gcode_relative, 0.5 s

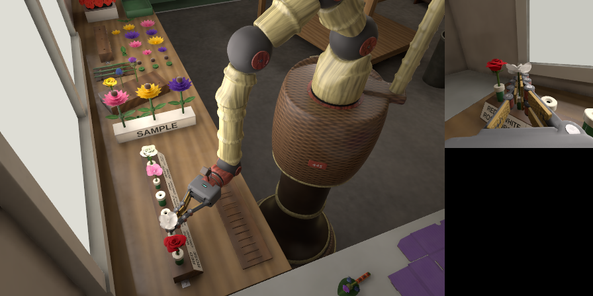R 559 -378 974, 94 -34 -1, -34 -94 0, 2. Base. Camera 936 -107 1772, -65 -21 -73, -30 95 0

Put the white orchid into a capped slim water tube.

G91 G1 X-0.7 Y0.9 Z-11.9 A-0.1 B0.4 C0.1 S0.0
